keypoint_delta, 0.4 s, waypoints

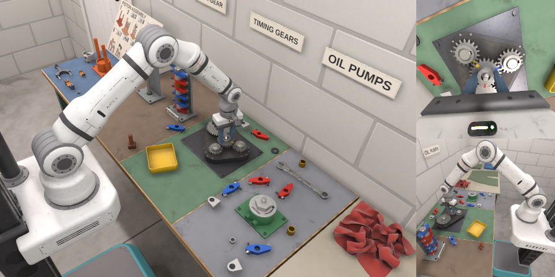R 85 938 1023, -1 100 1, -91 -1 -42, 37. Base. Camera 1009, 1 68 73, 100 -1 0

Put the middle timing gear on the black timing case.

R499506500495499496509501504 B500500500
